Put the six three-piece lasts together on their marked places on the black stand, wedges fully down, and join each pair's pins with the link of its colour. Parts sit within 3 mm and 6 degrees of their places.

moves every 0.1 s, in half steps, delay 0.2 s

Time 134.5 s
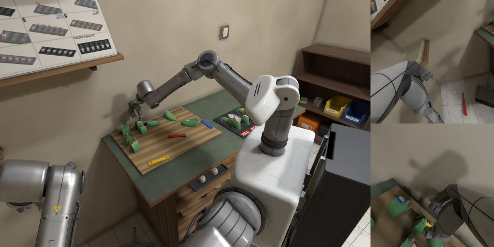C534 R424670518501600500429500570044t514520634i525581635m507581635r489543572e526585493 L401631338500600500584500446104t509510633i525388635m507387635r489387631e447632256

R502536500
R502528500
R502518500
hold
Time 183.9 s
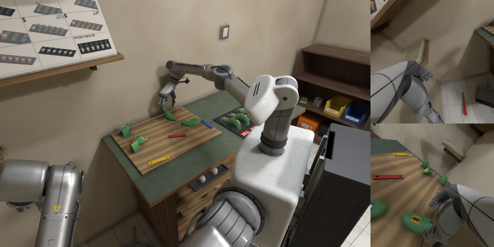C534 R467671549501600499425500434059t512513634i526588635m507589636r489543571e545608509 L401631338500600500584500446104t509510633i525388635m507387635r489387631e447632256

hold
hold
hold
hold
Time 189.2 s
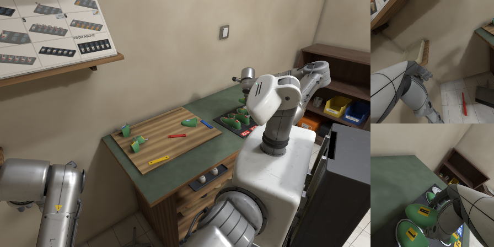C534 R599672567498600500568501573043t514520634i526579635m507580635r489546560e646598487 L401630338500600500584500446104t509510633i525388635m507387635r489387631e447632257

R510514499t502527494
R504500498500502498500t502527494
R502496498t502527494
Rt502527493
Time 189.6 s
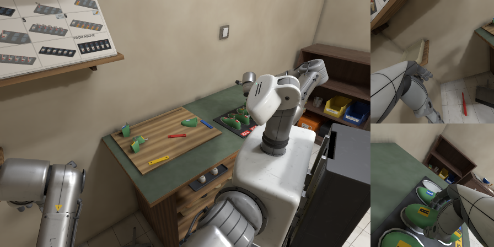C534 R606679568500600500579500561043t514520634i526579635m507580635r489546560e643597489 L401630338500600500584500446104t509510633i525388635m507387635r489387631e447632257

R502504500500500502500t502527493
R502514498500498504500t502527493e494492502
R502520498500498504500t502527493e492492505
R502520498t502527493e490494507
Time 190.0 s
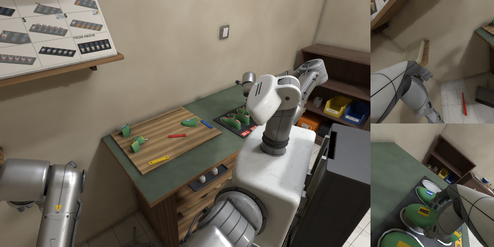C534 R607679568500600500579500561043t514520634i526579635m507580635r489546560e643597490 L401630338500600500584500446104t509510633i525388635m507387635r489387631e447632257

R500516500t502527493e489494509
R502512498t502527493
R502508498t502527493
R502506498t502527493
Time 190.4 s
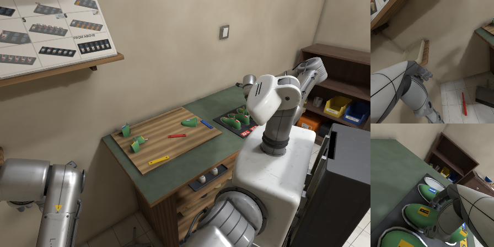C534 R607684568498600500579502561043t514520634i526579635m507580635r489546560e641595491 L401630338500600500584500446104t509510633i525388635m507387635r489387631e447632257

R500504498t502527493
Rt502527494m499487497
Rt502527494
Rt502527494
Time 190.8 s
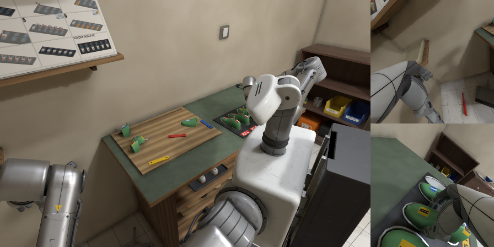C534 R607686568498600500579501561043t514520634i526579635m507580635r489546560e641595491 L401630338500600500584500446104t509510633i525388635m507387635r489387631e447632257

Rt502527493
R502502498t501514498i499493499m500493499
R502504498t500500499i500499500m500499500
Rt500499500i500501500m500501500
R502502498
R502490498t500501500i500502500m500502500
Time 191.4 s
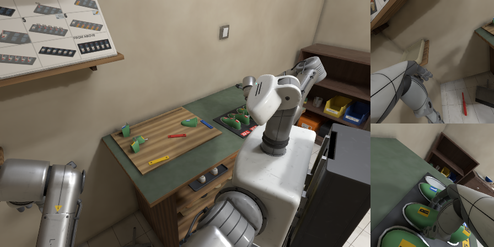C534 R607686568498600500579501562044t513519634i526580635m507580635r489546560e640595491 L401630338500600500584500446104t509510633i525388635m507387635r489387631e447632257

R502468498t500501500i500502500m500502500
R487436491500498502500t499496500i500505500m500505500r500500501
R466406478500492500500i500505500r500498505
R431404461500482500500t500497500r500497507
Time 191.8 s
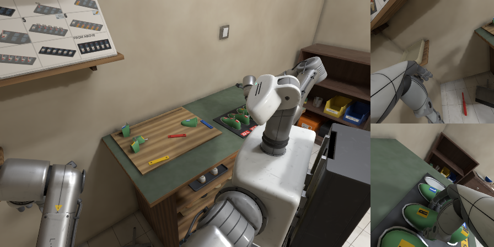C534 R607683568498600500579501562047t513518634i526581635m507582635r489546560e642595490 L401630338500600500584500446104t509510633i525388635m507387635r489387631e447632257

R398426441498472500500r500497507
R375458429498466498500r500499506
R364480425498464498500i499500500r500500504
R362494423498464500500
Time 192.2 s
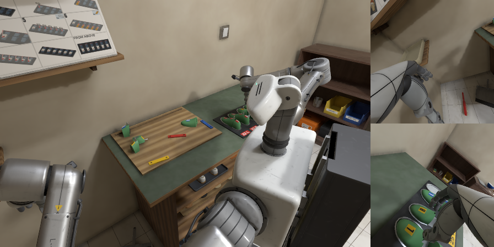C534 R593666560497600500571502570055t513514634i526586635m507586635r489543567e645594487 L401630338500600500584500446104t509510633i525388635m507387635r489387631e447631257

R362498421498464500500t500501500r500500501
R362498420498464500500r500500501
R362498421498464500500
R362500421498462502500
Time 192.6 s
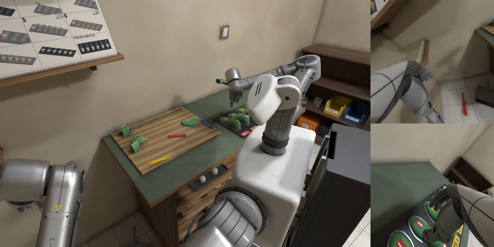C534 R565664545499600500551501586055t513515634i525586635m507586635r489543571e636593494 L401630338500600500584500446104t509510633i525388635m507387635r489387631e447631257

R362500421498462502500e397490547
R364500421500464500500e385486544
R362498421500464500500e376486539
R362498420498462502500e372484527
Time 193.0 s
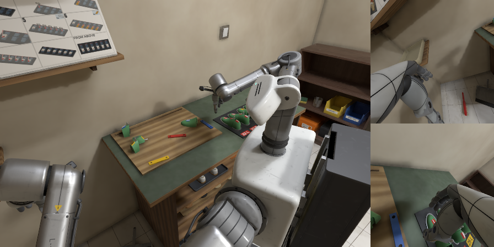C534 R537664529499600499527501596055t513515634i525586635m507586635r489543571e618591504 L401630338500600500584500446104t509510633i525388635m507387635r489387631e447631257

R364498421498462502500
R364498421500464502500
R364500423500464502500
R364500423500464502500e367498493
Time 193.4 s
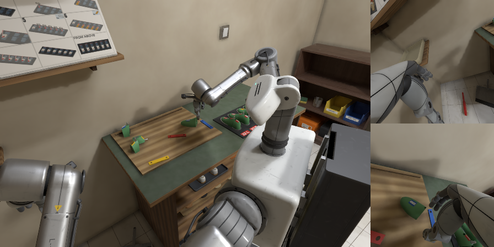C534 R508664513500600499501501600055t513515634i525586635m507586635r489543571e591588511 L401631338500600500584500446104t509510633i525388635m507387635r489387631e447632257

R364498423500462502500e370498483
R364498421500462502500e372502475
R364498421498464502500e377508469
R364500423498464502500e381512462
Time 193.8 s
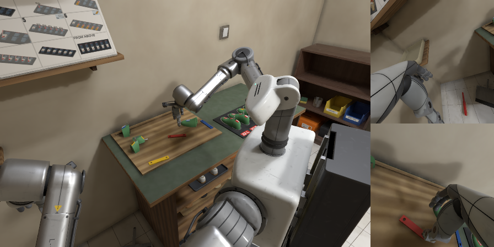C534 R480664498501600500476500597055t513515634i525586635m507586635r489543571e564587510 L401631338500600500584500446104t509510633i525388635m507387635r489387631e447631256

R364502423500462502500e387518458
R366506425500464504500e392520451
R375510429500466504500e400526449
R396514441500472504500e419530456
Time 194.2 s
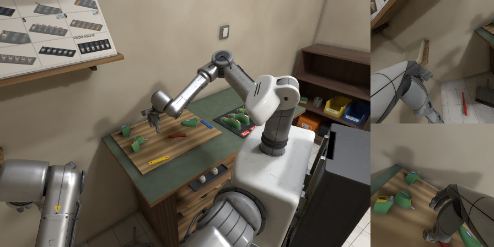C534 R451664481502600500451501587055t513515634i525586635m507586635r489543571e539589502 L401631338500600500584500446104t509510633i525388635m507387635r489387631e447631256

R429518461500480504500e446528470
R463516481498488504500e471520484
hold
hold
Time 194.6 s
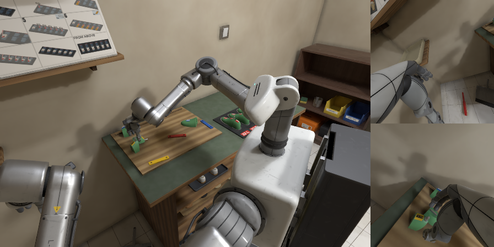C534 R429667469502600500435501576055t513515634i525586635m507586635r489543571e522593493 L400631338500600500584500446104t509510633i525388635m507387635r489387631e447631256

hold
hold
hold
hold
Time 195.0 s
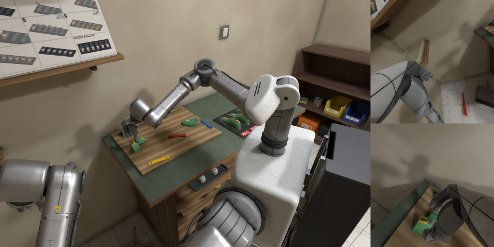C534 R427668468500600500433501575055t513515634i525586635m507586635r489543571e521594492 L401630338500600500584500446104t509510633i525388635m507387635r489387631e447631256

R502498502
hold
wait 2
R502522500t501503500i500497500m500497500
R502544500t500504500i500498500m500499500
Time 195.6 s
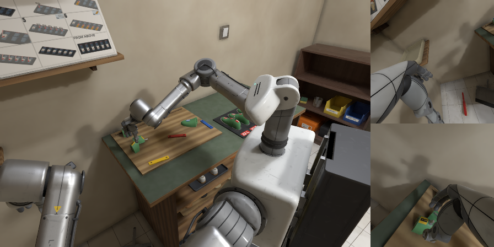C534 R427668468500600500434501575055t513515634i525586635m507586635r489543571e521594492 L401631338500600500584500446104t509510633i525388635m507387635r489387631e447631256

R504550502t501512499i500494500m500495499r500500498
R504542502t500502500i500498500m500498500r500501500
R504534502t500506500i500496500m500496500r500500499
R502524500t499496501i500501500m500500501r500500501
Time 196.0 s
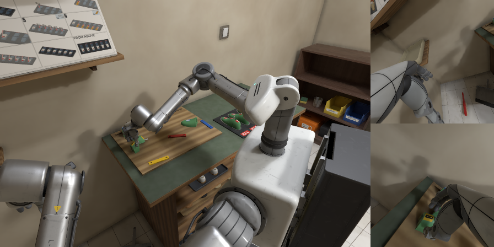C534 R427676468500600500433501575043t514523634i525582635m507583635r489543570e520599493 L401631338500600500584500446104t509510633i525388635m507387635r489387631e447631256

R502512500
Rt499496500
hold
hold
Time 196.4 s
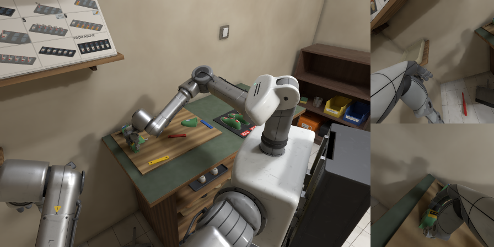C534 R427681468500600500433501575046t513520635i525582635m507582635r489543571e519602493 L401631338500600500584500446104t509510633i525388635m507387635r489387631e447631256

Rt501503500i500498500m500498500
Rt501506500i500495500m500495500
Rm500495500
Rt501505500i500495500m500495500
Rt501504500i500495500m500494500
Rt500499500i500495500m500499500
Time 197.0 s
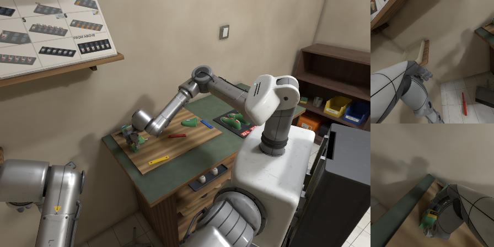C534 R427681468500600500433501575038t514524634i525578635m507578636r489544571e519602493 L401631338500600500584500446104t509510633i525388635m507387635r489387631e447631256

Rt501509498i500497499m500496498r500500499
Rt502520495i499493498m499492497r500500497
R504496500t503529492i499490497m499488496
R504480502t502526492i499489497r500500497
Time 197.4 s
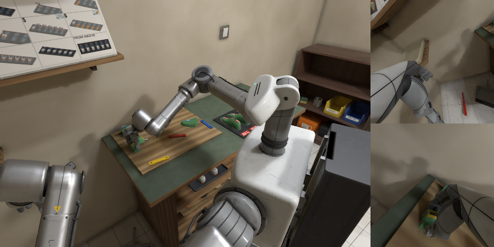C534 R427681468500600500433500575036t514523634i526575636m507576636r489544571e519602493 L401631338500600500584500446104t509510633i525388635m507387635r489387631e447631256

R508456503502502500500t502526493i499487497m500487496r500500497e506470498
R531428514502508500500t502525493r500500497e525450506
R558410528500514500500t502525493r500500497e549438519
R591416546498522500500t502526492m499487495r500501497e572444533
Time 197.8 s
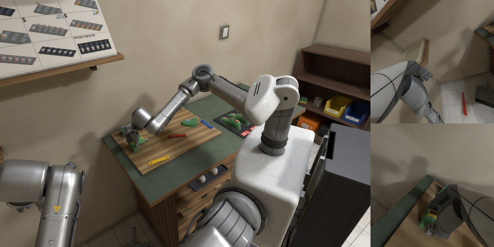C534 R428677469500600500434500575033t515527634i526576635m507576635r489544567e520600493 L401631338500600500584500446104t509510633i525388635m507387635r489387631e447631256

R614436558500528500500t502526492r500501497e589452540
R629460565500532498500t502526492r500501497e595466541
R633474567500534496500t502526492e601476539
R633484567500534496500t502526492r500501498e603484535
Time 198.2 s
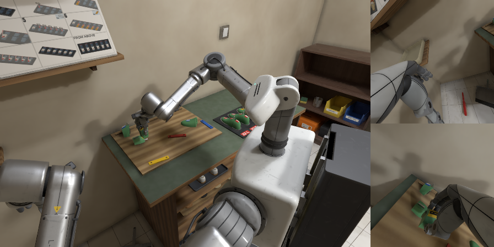C534 R444661477499600500445499584033t515526634i526575635m507575635r489544563e535588499 L401630338500600500584500446104t509510633i525388635m507387635r489387631e447631256

R635492567500534498500t502526492e606492531
R635496569500534498500t502526492r500502499e610496526
R637498569500534496500t502526492e614500520
R637500567500534496500t502526492e613504512
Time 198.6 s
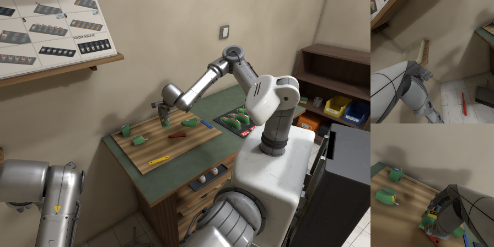C534 R471657490499600500467499594033t515526634i526575635m507575635r489545561e558584507 L401631338500600500584500446104t509510633i525388635m507387635r489387631e447632256

R637500567500536498500t502526492e619508506
R635500569500536498500t502526492e618510498
R637500569500534498500t502526492e622514489
R635500567500534498500t502526492e621516481
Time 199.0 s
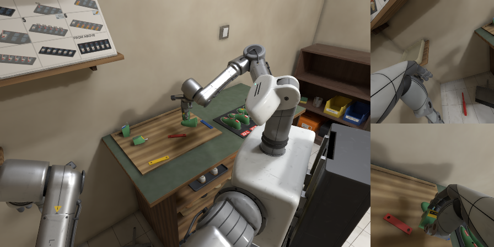C534 R498657504499600500490500600033t515526634i526575635m507575635r489547560e583585510 L401631338500600500584500446104t509510633i525388635m507387635r489387631e447632256

R635502565500534498500t502526492e616518474
R635500567500536498500t502526492
R637500567500536498500t502526492
R637500567500534498500t502526492
